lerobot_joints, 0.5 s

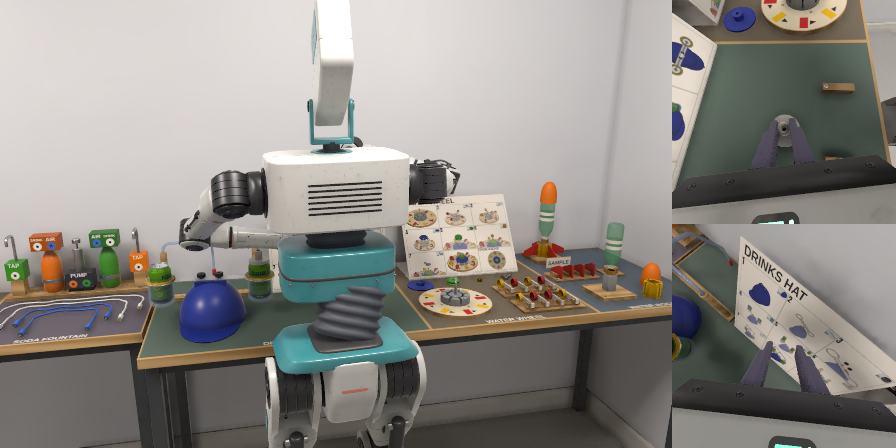R joints 79 34 -67 101 -110 87 32, 549 -96 256, 36 21 -91, 51 -86 0, 42. L joints 59 22 -97 112 -131 53 15, 322 -89 26, 8 -51 -85, -99 -15 0, 20. Torso joints 380. Base. Camera -1192 276 693, 94 -21 -26, -22 -97 -1
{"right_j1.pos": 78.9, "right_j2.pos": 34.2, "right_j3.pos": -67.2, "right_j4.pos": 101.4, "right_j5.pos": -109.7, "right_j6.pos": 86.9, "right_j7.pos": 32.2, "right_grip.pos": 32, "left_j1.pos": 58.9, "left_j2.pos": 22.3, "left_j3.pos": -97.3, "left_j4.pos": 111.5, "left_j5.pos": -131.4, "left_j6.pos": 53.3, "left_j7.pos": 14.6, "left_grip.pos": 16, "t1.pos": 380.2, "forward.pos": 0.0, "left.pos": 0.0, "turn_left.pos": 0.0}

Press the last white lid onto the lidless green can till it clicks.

{"right_j1.pos": 78.9, "right_j2.pos": 34.2, "right_j3.pos": -67.2, "right_j4.pos": 101.4, "right_j5.pos": -109.7, "right_j6.pos": 86.9, "right_j7.pos": 32.2, "right_grip.pos": 32, "left_j1.pos": 61.0, "left_j2.pos": 24.1, "left_j3.pos": -94.7, "left_j4.pos": 115.6, "left_j5.pos": -129.9, "left_j6.pos": 56.8, "left_j7.pos": 17.5, "left_grip.pos": 0, "t1.pos": 380.2, "forward.pos": -0.1, "left.pos": 0.1, "turn_left.pos": 0.0}
